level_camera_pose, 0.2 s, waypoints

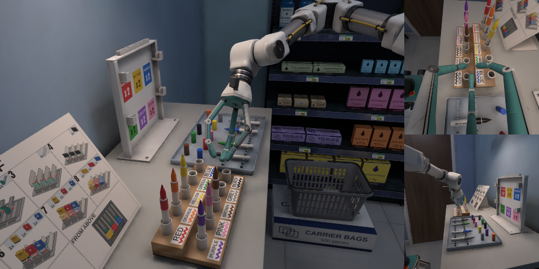R 38 390 624, -28 72 -63, -73 27 63, 25, tips 0 -19 200, 16 10 199, -16 9 199. Base. Camera 487, -1 46 89, 100 3 0
R510598406472572437427527563025t500500500i500500500m500500500 B500500500

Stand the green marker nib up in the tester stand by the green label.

R512598413474582450441528576025t500499500m499500500
